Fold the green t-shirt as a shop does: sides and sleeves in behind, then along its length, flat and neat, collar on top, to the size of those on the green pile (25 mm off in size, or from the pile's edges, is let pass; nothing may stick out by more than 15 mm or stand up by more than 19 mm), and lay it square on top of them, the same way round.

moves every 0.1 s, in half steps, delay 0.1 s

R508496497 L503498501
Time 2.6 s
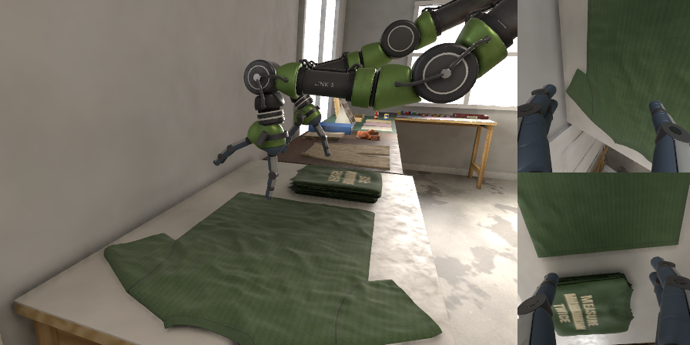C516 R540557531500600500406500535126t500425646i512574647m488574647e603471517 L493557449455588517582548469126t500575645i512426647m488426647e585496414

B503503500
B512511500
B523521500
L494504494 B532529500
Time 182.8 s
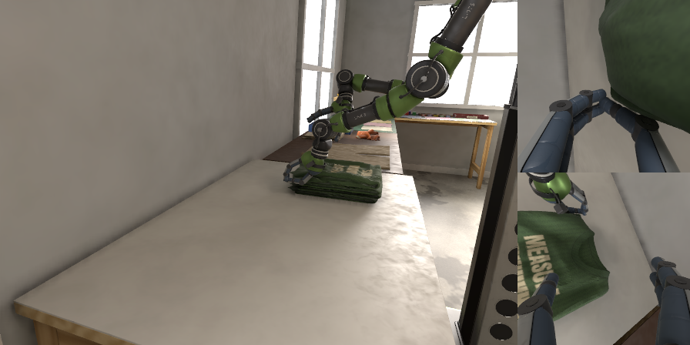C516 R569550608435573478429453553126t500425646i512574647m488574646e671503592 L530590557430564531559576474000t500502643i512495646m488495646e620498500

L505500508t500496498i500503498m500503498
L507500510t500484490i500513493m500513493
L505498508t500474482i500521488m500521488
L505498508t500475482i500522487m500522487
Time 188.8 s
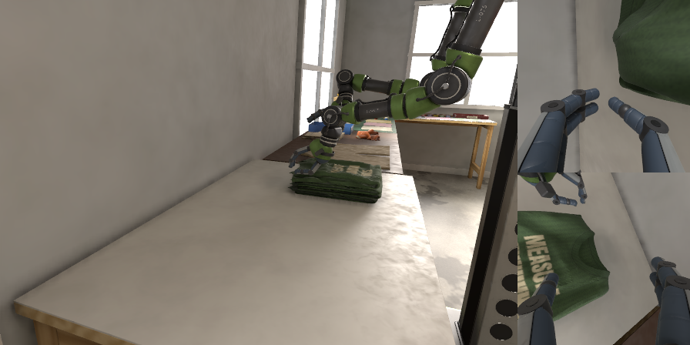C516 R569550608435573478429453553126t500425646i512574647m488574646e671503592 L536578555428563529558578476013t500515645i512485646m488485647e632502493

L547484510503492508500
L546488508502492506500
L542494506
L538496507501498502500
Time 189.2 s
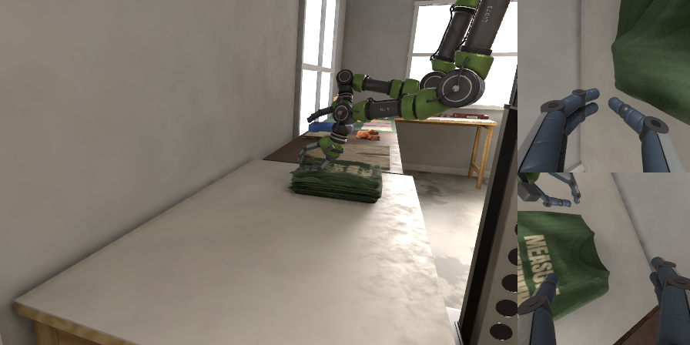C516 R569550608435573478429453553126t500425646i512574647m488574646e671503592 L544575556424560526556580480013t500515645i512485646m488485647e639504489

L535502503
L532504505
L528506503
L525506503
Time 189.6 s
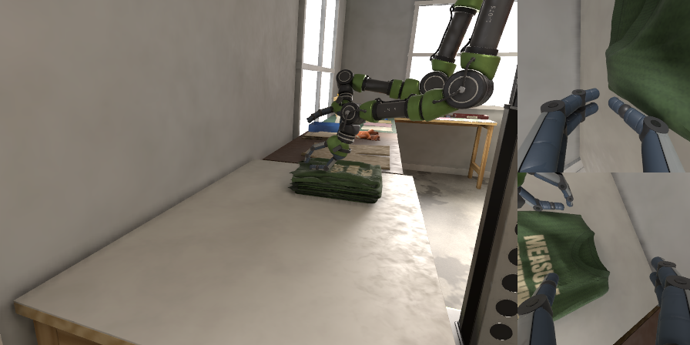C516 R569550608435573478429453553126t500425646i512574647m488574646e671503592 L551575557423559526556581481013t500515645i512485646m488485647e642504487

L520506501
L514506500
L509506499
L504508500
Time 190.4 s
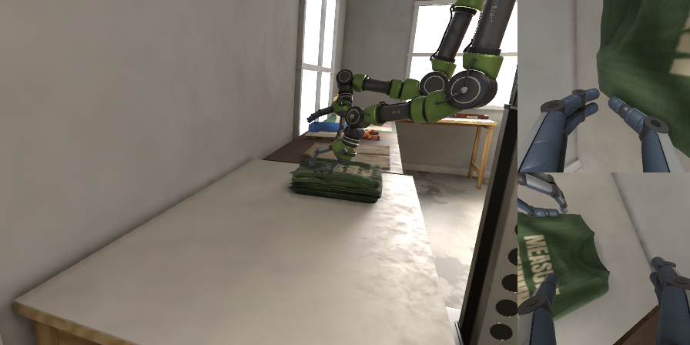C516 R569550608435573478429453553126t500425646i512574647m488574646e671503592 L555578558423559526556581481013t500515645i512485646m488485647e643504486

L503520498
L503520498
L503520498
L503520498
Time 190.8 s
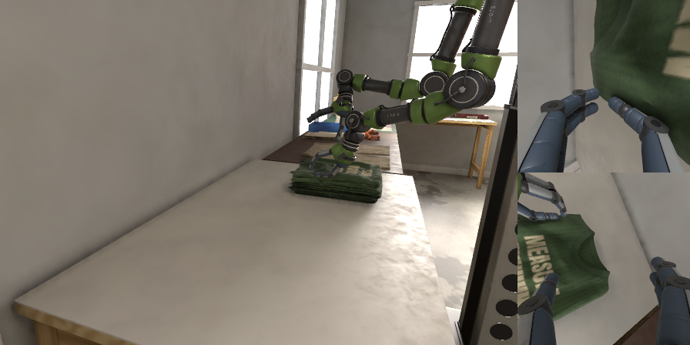C516 R569550608435573478429453553126t500425646i512574647m488574646e671503592 L555582558423559526556581481013t500515645i512485646m488485647e642504487

L503516498
L502512499t500501500
hold
hold
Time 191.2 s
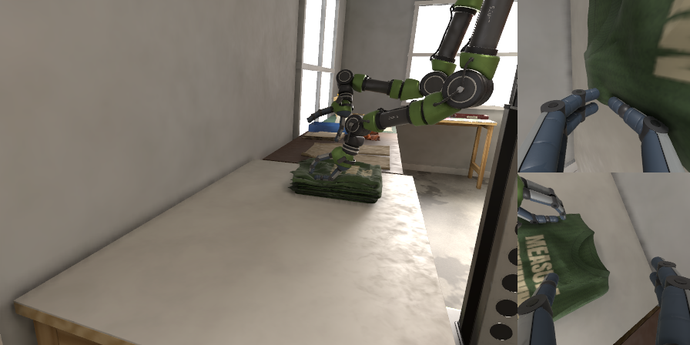C516 R569550608435573478429453553126t500425646i512574647m488574646e671503592 L555585558424559526556581481012t500515645i512485646m488485647e642504488

L502500499
Lt500502501
hold
Lt500503501
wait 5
L502502499
L502504499
L502504499
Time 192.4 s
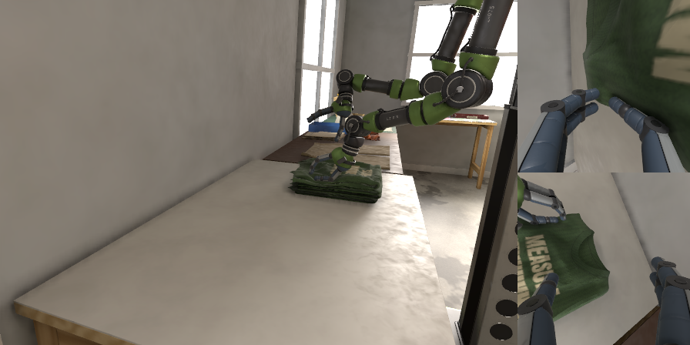C516 R569550608435573478429453553126t500425646i512574647m488574646e671503592 L555586558424559526556581481013t500516646i512485646m488485647e641504488

L502504499
hold
hold
L501498497
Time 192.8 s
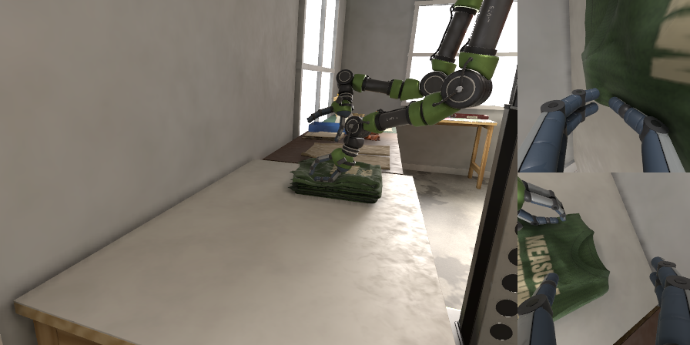C516 R569550608435573478429453553126t500425646i512574647m488574646e671503592 L555586558424559526556581481013t500516646i512485646m488485647e641504488

L501492497
L501486497t500502500
L502482499
L502478499
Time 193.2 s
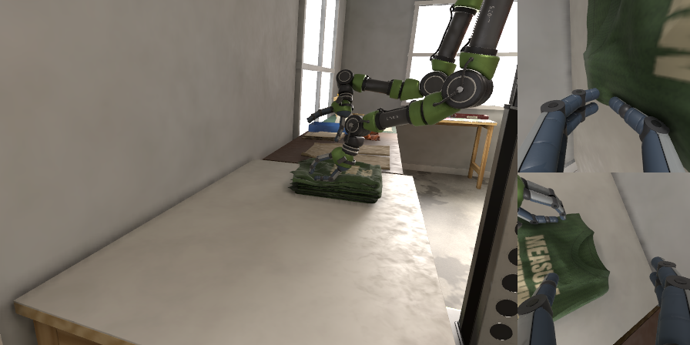C516 R569550608435573478429453553126t500425646i512574647m488574646e671503592 L555585558424559526556581481014t500516646i512485646m488485647e642504488

L503476498
L503474498
L506474498t500499500
L509472496
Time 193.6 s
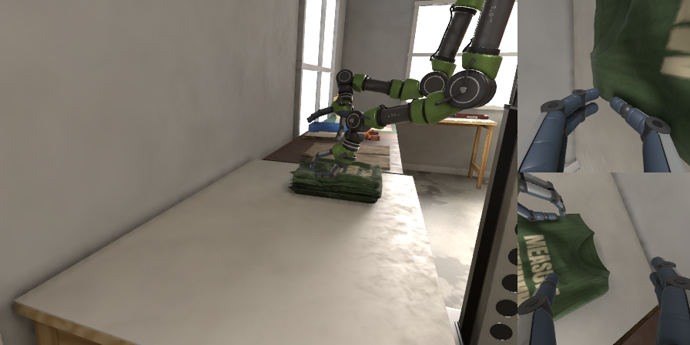C516 R569550608435573478429453553126t500425646i512574647m488574646e671503592 L555581558424559526556581481015t500518646i512485646m488485647e643504487

L516472495t500498500
L525474491t500499500
L533476488
L539482487
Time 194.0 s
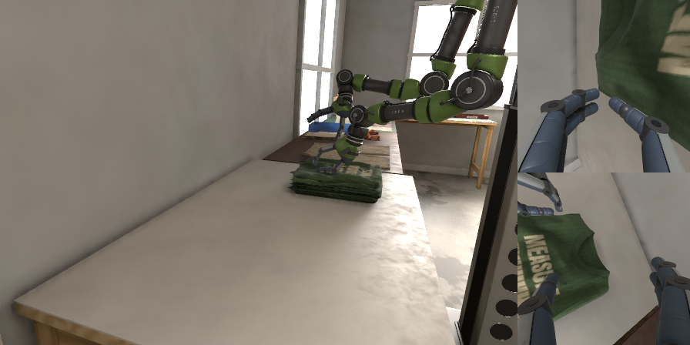C516 R569550608435573478429453553126t500425646i512574647m488574646e671503592 L558576557424559526556581481013t500516646i512485646m488485647e645505484

L539488487
L536494486
L535498487
L531502489
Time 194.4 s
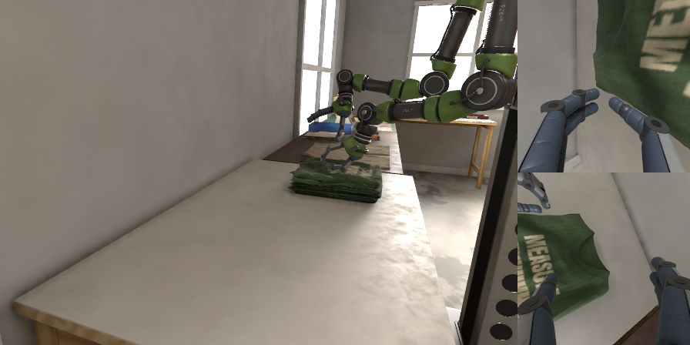C516 R569550608435573478429453553126t500425646i512574647m488574646e671503592 L565574555424559526556581481013t500516646i512485646m488485647e650505479

L527504490
L521504491
L517504494
hold
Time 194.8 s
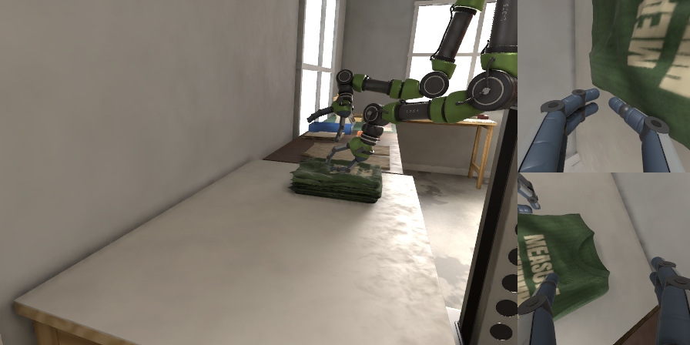C516 R569550608435573478429453553126t500425646i512574647m488574646e671503592 L569575553423559526556581481013t500516646i512485646m488485647e652505476

hold
hold
L506500498
L511500498
L515500497
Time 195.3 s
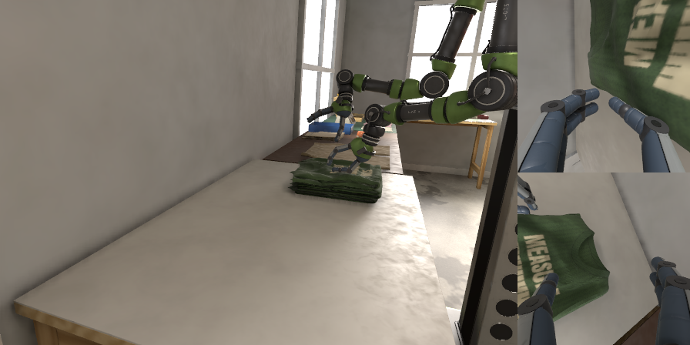C516 R569550608435573478429453553126t500425646i512574647m488574646e671503592 L570576553424559526556581481013t500516646i512485646m488485647e653505475

L518500495
L523502495
L526504495
L523506495
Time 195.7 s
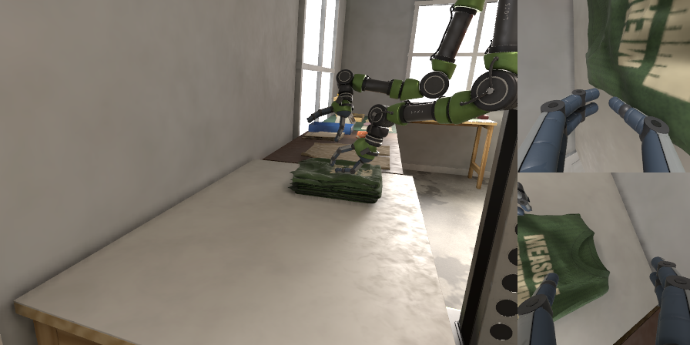C516 R569550608435573478429453553126t500425646i512574647m488574646e671503592 L573576552423559526556581481013t500516646i512485646m488485647e653504473

L520508494
L517512496
L515518497
L511522498
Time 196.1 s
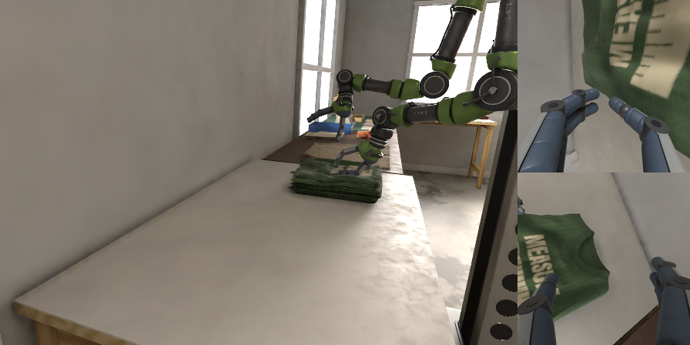C516 R569550608435573478429453553126t500425646i512574647m488574646e671503592 L577578552423559526556581481013t500516646i512485646m488485647e654504472

L508524497
L506524498
L503522498
L503520498
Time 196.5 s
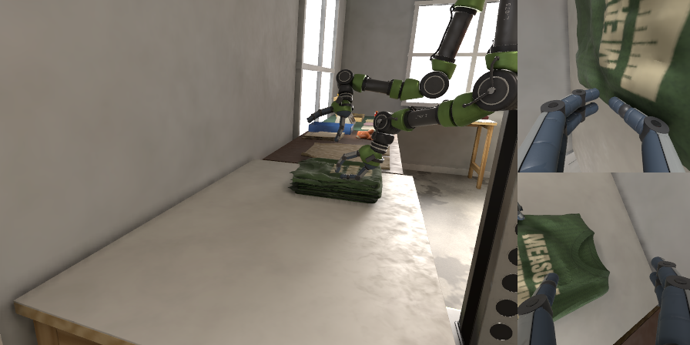C516 R569550608435573478429453553126t500425646i512574647m488574646e671503592 L578582552423559526556581481013t500516645i512485646m488485647e654504472

L502516499
L502514499
L502512499
L502510499
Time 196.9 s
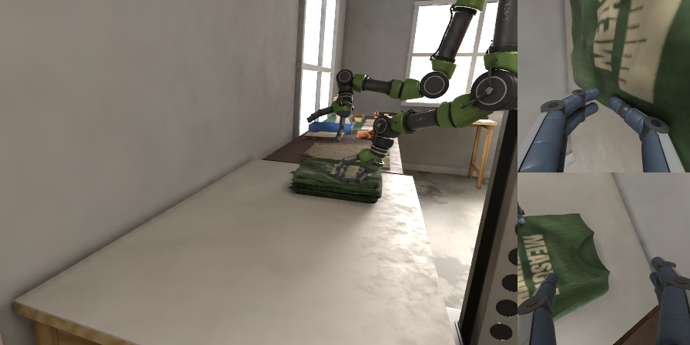C516 R569550608435573478429453553126t500425646i512574647m488574646e671503592 L578585552423559526556581481013t500515645i512485646m488485647e653504473

hold
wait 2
L502498499
L502494499t500501500
L502488499
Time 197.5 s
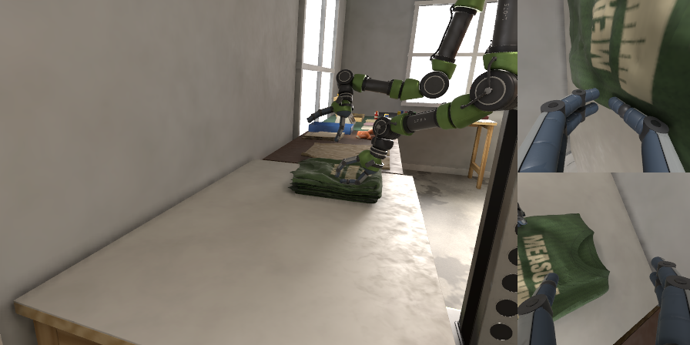C516 R569550608435573478429453553126t500425646i512574647m488574646e671503592 L578586552424559526556581481013t500515645i512485646m488485647e653504473

L502482499
L502478499
L499474498
L499474498
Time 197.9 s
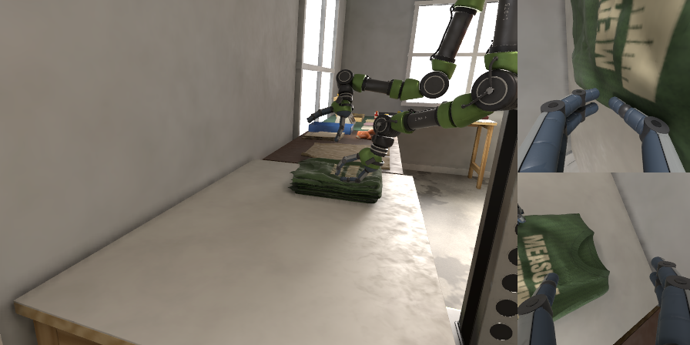C516 R569550608435573478429453553126t500425646i512574647m488574646e671503592 L578584552424559526556581481013t500516645i512485646m488485647e654504472

L497472499
L494472499
L487472499
L475472497
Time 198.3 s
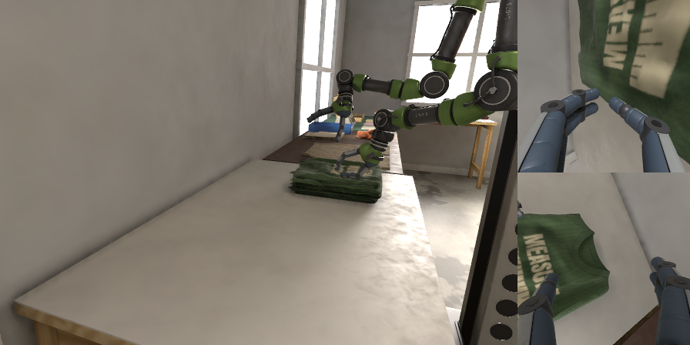C516 R569550608435573478429453553126t500425646i512574647m488574646e671503592 L577579551424559526556581481013t500516645i512485646m488485647e654504471

L463472498
L456478498
L454484499
L454490499501502502500
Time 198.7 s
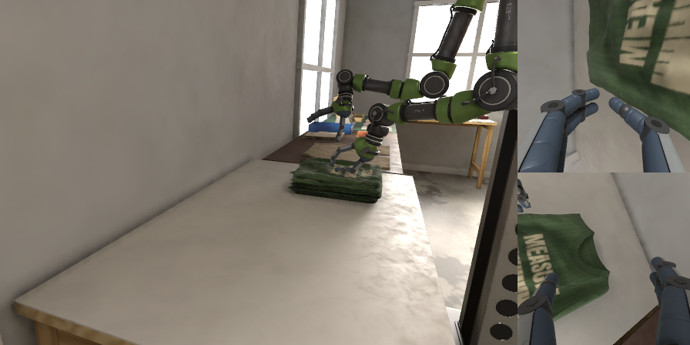C516 R569550608435573478429453553126t500425646i512574647m488574646e671503592 L571574551424559526556581481013t500516645i512485646m488485647e654504473

L455496496501506502500
L455498496501508502500
L455498496501508502500
L459498496499506503500
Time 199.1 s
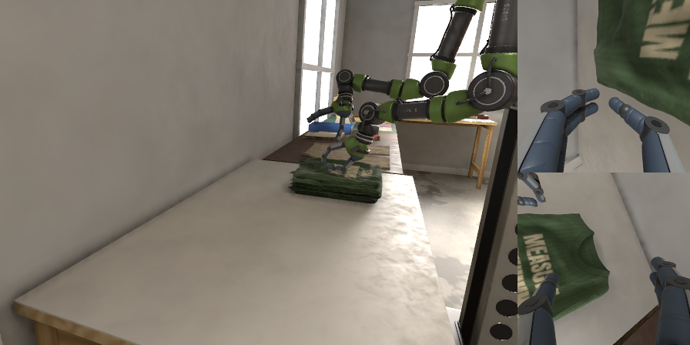C516 R569550608435573478429453553126t500425646i512574647m488574646e671503592 L563573551424558529555581480013t500516645i512485646m488485647e652505477

L463498495499506503500
L472500497
L479500497
L489500498501502502500
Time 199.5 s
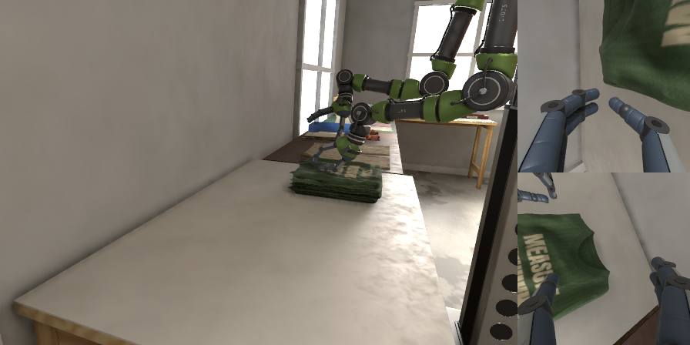C516 R569550608435573478429453553126t500425646i512574647m488574646e671503592 L556573550425558531553582478013t500516645i512485646m488485647e650505479

L496498498
hold
L502498499500500500500
hold
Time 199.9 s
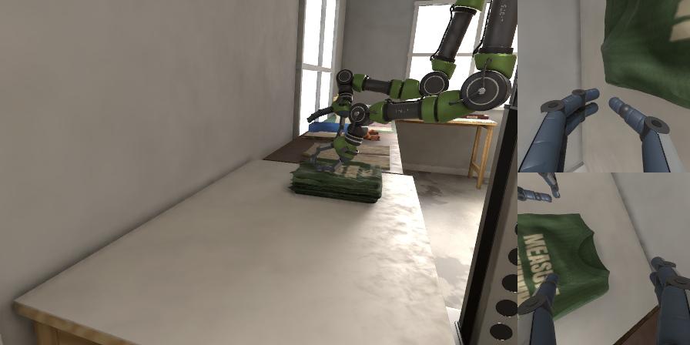C516 R569550608435573478429453553126t500425646i512574647m488574646e671503592 L554573550424557532552582477013t500516645i512485646m488485647e649505480

Lt500504500i500495500m500496500
L496500500t500505500m500495500
L490500499
L481500500500502500500
L477502501
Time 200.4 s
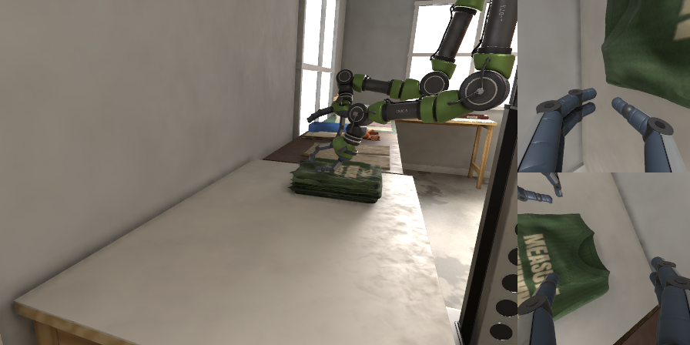C516 R569550608435573478429453553126t500425646i512574647m488574646e671503592 L553574550425557532553582477022t500520645i512481646m488481647e648505480

L471504502500502500500
L466504503501504502500
L461506502
L459508503501504502500
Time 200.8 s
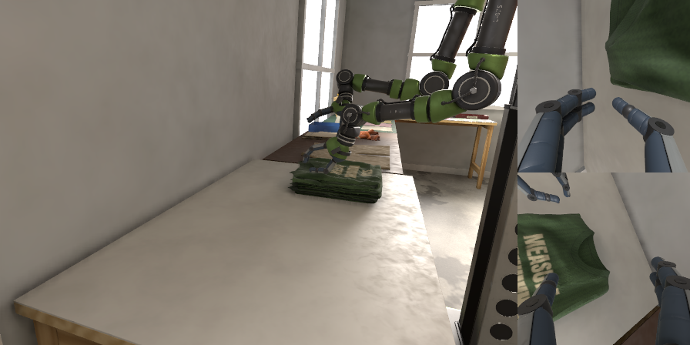C516 R569550608435573478429453553126t500425646i512574647m488574646e671503592 L547575551425557534552582477023t500521645i512481646m488480647e645505483

L458510501501504502500
L461510502
L463512502500504500500
L467512505500506500500
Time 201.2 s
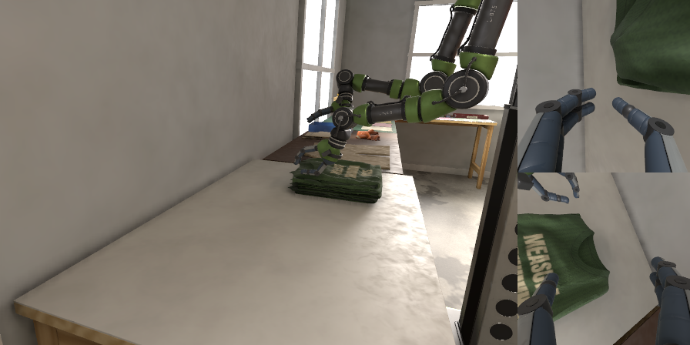C516 R569550608435573478429453553126t500425646i512574647m488574646e671503592 L540577551425556536551583476023t500521645i512481646m488480647e640504487

L472514504
L473514503501504502500
L474518505501504502500
L476520504501504502500
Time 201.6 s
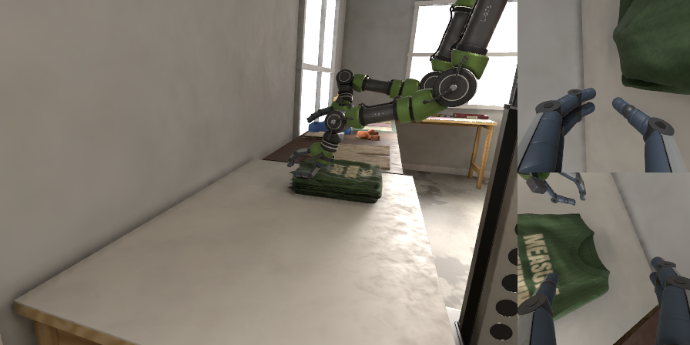C516 R569550608435573478429453553126t500425646i512574647m488574646e671503592 L534579552426556538550583475023t500521645i512481646m488480647e634503490

L478524502501504502500
L481524503501504502500
L485522503500504500500
L488518503500504500500
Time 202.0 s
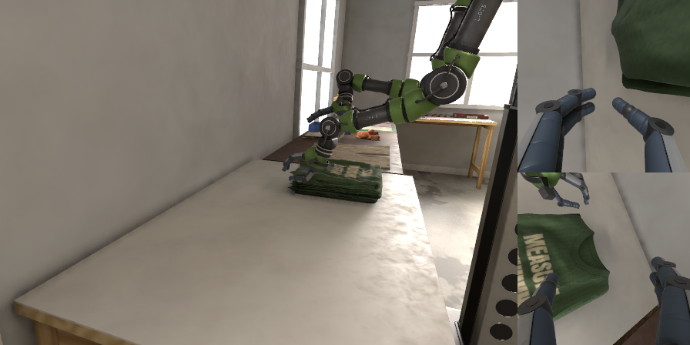C516 R569550608435573478429453553126t500425646i512574647m488574646e671503592 L530584553427555541548584474023t500521645i512481646m488480647e629502493

L494514502
L497510502501502502500
L502506506
L504504509
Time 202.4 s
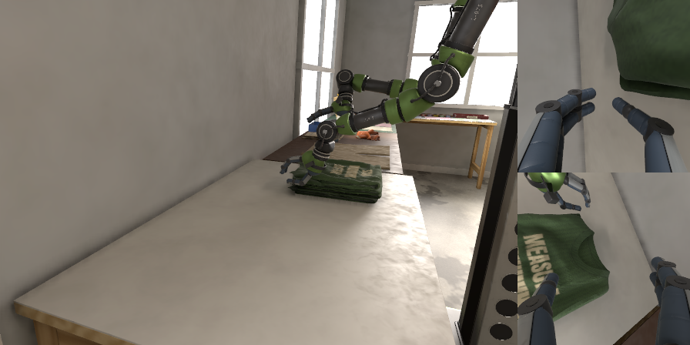C516 R569550608435573478429453553126t500425646i512574647m488574646e671503592 L528586554427554542547584473023t500521645i512481646m488480647e626501495

L507504515
L508504516
L508502516
L507500515
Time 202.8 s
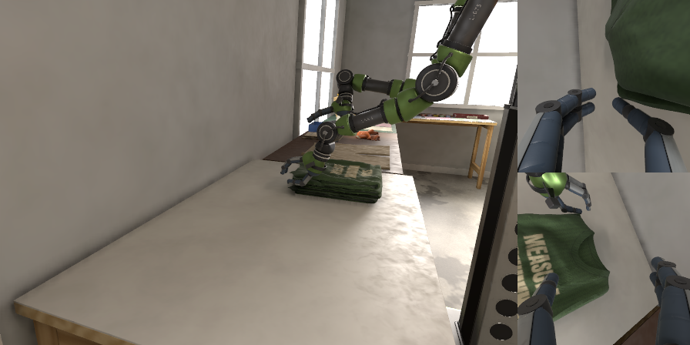C516 R569550608435573478429453553126t500425646i512574647m488574646e671503592 L529587557427554542547584473023t500521645i512481646m488480647e625500496

L506498513
L506498513
L508498512
L508498512
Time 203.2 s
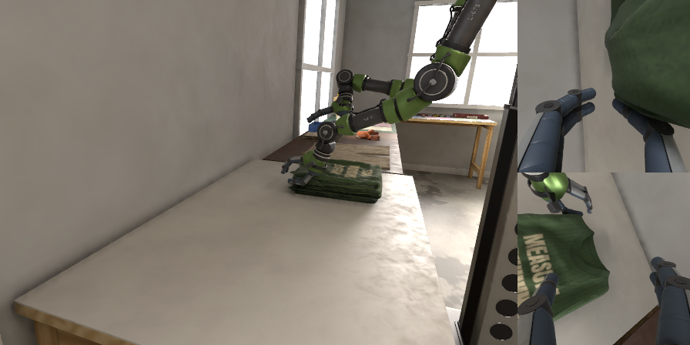C516 R569550608435573478429453553126t500425646i512574647m488574646e671503592 L530587559427554542547584473023t500521645i512481646m488480647e624500497

L508498512
L505498511
L507498510
L505496508
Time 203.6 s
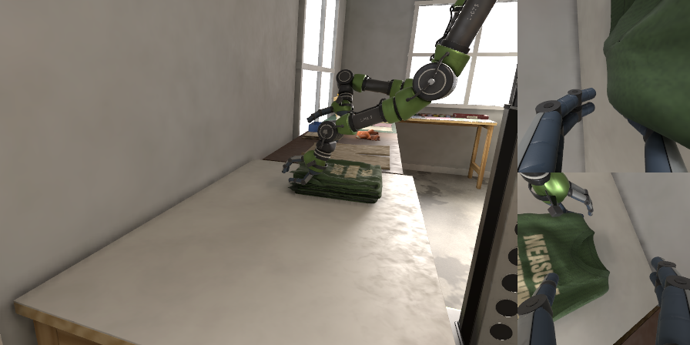C516 R569550608435573478429453553126t500425646i512574647m488574646e671503592 L531587561427554542547584473023t500521645i512481646m488480647e624500498

L505496508
L504496507
L503496505
hold
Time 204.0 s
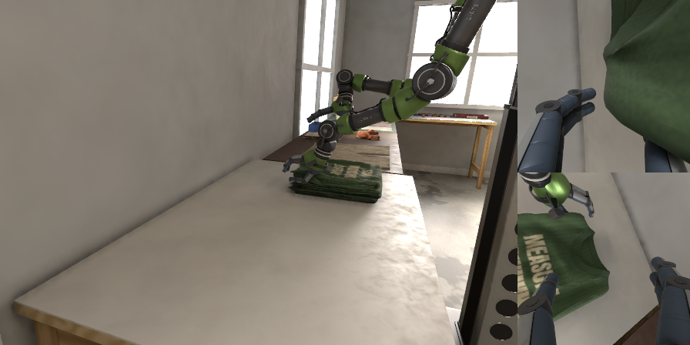C516 R569550608435573478429453553126t500425646i512574647m488574646e671503592 L532587563427554542547584473023t500521645i512481646m488480647e624500499

L503498501
hold
hold
L502498499
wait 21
L501500497
L500500493
L499502491
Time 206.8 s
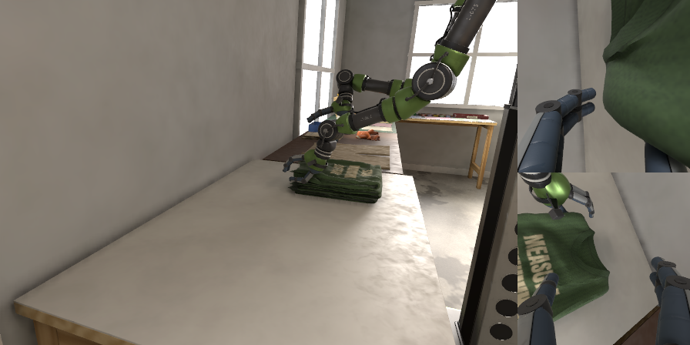C516 R569550608435573478429453553126t500425646i512574647m488574646e671503592 L532587563427554542547584473023t500521645i512481646m488480647e624500499

L498502489
L497504488
L497502485
L496502483
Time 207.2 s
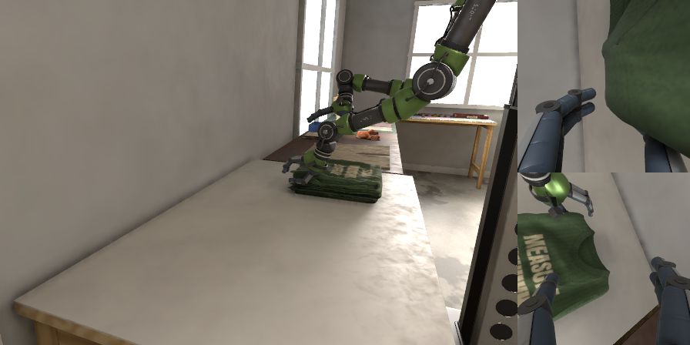C516 R569550608435573478429453553126t500425646i512574647m488574646e671503592 L531588561427554542547584473023t500521645i512481646m488480647e624500498

L496502483
L495502482
L496502479
L495500477
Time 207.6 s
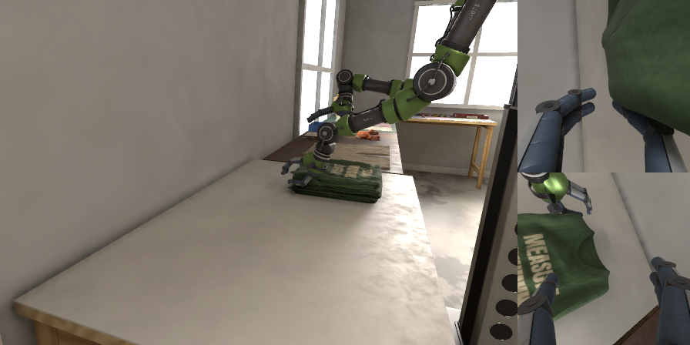C516 R569550608435573478429453553126t500425646i512574647m488574646e671503592 L530588559427554542547584473023t500521645i512481646m488480647e624500497

L495500477
L495500477
L497498481
L498494482499498498500
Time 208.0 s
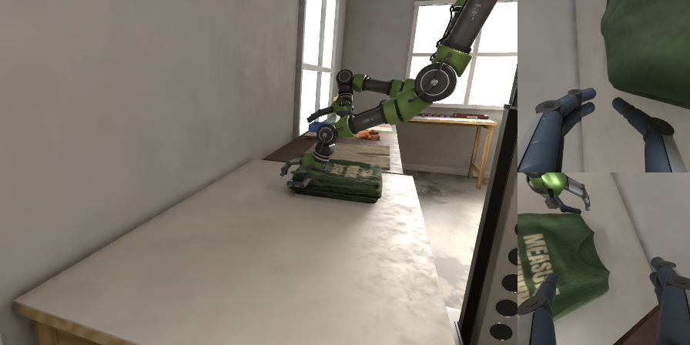C516 R569550608435573478429453553126t500425646i512574647m488574646e671503592 L529589555427554542547584473023t500521645i512481646m488480647e624500496

L501488483
L502480482499496498500
L505472482500494500500
L508466483499494498500
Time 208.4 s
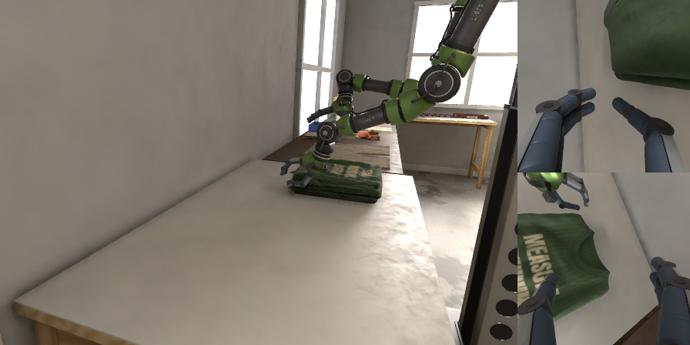C516 R569550608435573478429453553126t500425646i512574647m488574646e671503592 L529587552427555541549583473023t500521645i512481646m488480647e626501494

L510462486499494498500
L512462490499494498500
L515462493
L517464494499496498500
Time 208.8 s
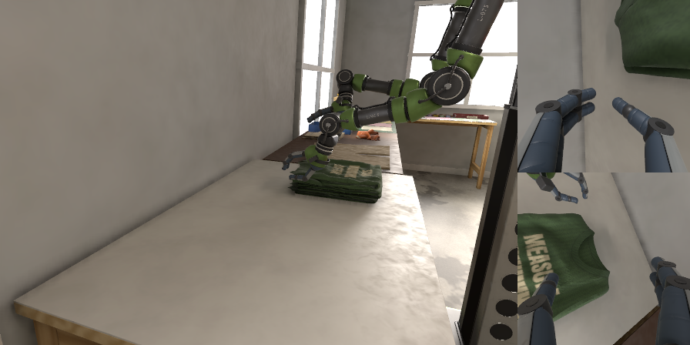C516 R569550608435573478429453553126t500425646i512574647m488574646e671503592 L530580549426556538550583475023t500521645i512481646m488480647e631502491

L518462495499494498500
L519462497498494497500
L519464500
L517468501499496498500
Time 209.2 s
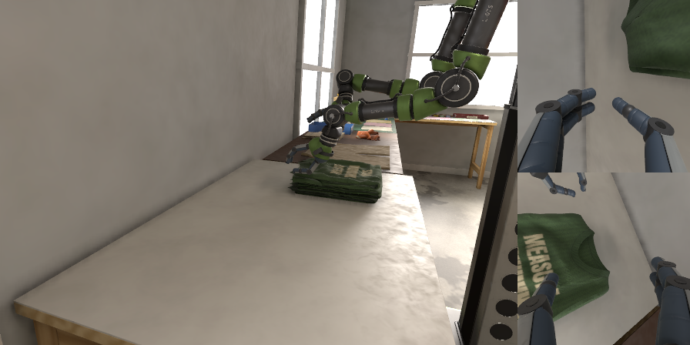C516 R569550608435573478429453553126t500425646i512574647m488574646e671503592 L533574549426558535552582476023t500521645i512481646m488480647e635503489

L514476500
L512482500
L507488500
hold
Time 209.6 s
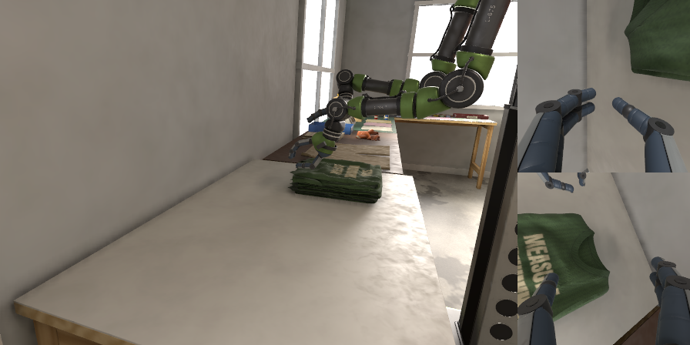C516 R569550608435573478429453553126t500425646i512574647m488574646e671503592 L536570549426558533553581476023t500521645i512481646m488480647e637504488

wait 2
R503498498 L503496498t500504500i500496500m500496500
R508498497 L504492500501498497500t500513500i500487500m500487500
R512498497501500502500 L507488500502498496500t500520500i500479500m500480500
R516498495 L510486501t500525500i500474500m500474500
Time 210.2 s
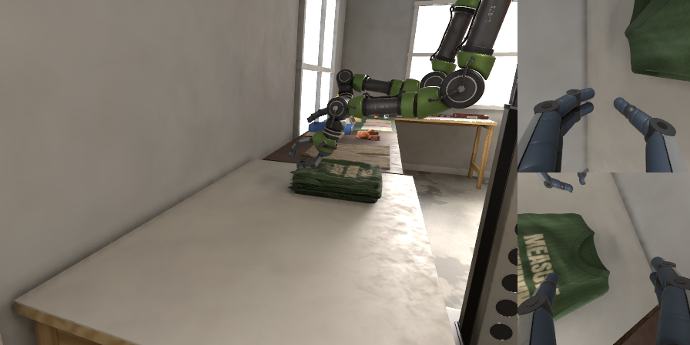C516 R569550607435573478429453553126t500425646i512574647m488574646e671503591 L536569549426559533554581476031t500525645i512477647m488476647e638504487

R519498492 L514484500504500495500t500527500i500472500m500472500
R521496491501502502500 L517480501504498495500t500528500i500472500m500472499
R525496491 L518476502506498494500t500527500i500477501m500477500
R530496490501502502500 L521474503506498494500i500485500m500484500
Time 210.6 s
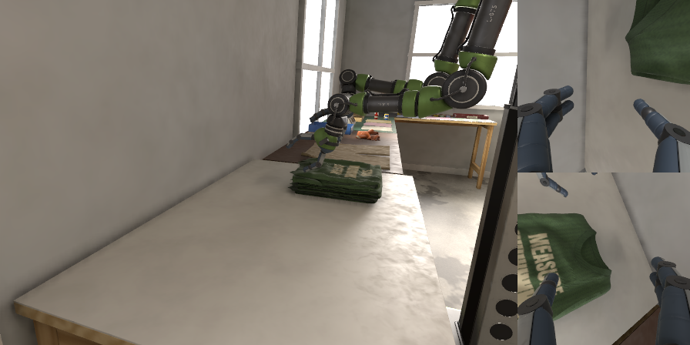C516 R572549607434572478430452553126t500425646i512574647m488574646e674504590 L538567549428560534556580478095t500557646i512445647m488445648e639504487

R530496490502502503500 L524474504506498494500i500490499m500489499
R530496490 L528476503506498494500
R530496490 L530476502506498494500
R530496490502500503500 L530476502507498493500
